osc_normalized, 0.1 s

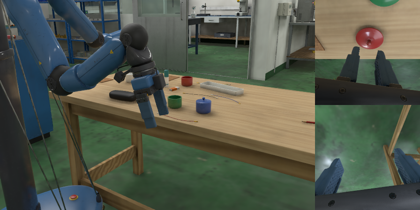R 525 -486 151, 24 -10 -97, 37 93 0, 94. L 485 724 75, 30 21 -93, -58 81 0, 30. Base. Camera 500 -1290 451, 3 95 -31, 100 -4 -3

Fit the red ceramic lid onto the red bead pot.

[0.000, 0.000, 0.000, 0.000, 0.000, 0.000, -1.00, 0.000, 0.000, 0.000, 0.000, 0.000, 0.000, 0.35, 0.000, 0.000, 0.000]
